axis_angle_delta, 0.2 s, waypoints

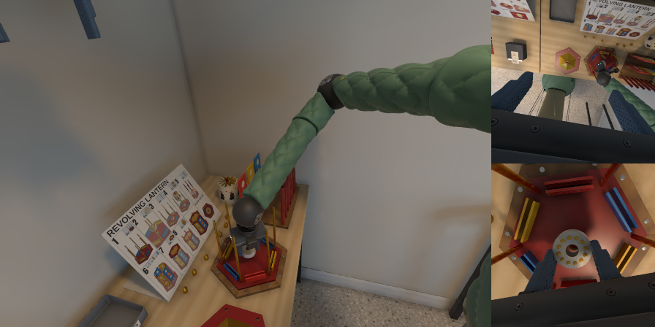R 612 -320 68, 14 -14 -98, -74 -67 0, 49. L 737 -65 747, 0 0 -100, 0 -100 0, 110. Base. Camera 350 162 710, 39 -79 -48, -92 -39 -9

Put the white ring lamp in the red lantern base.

right position: -0.1 -0.2 -0.1; gripper: 4.1
left position: 0.0 0.0 0.0; rotation: 0.77 0.63 0.07 0.1
base: 0.0 0.0 0.0
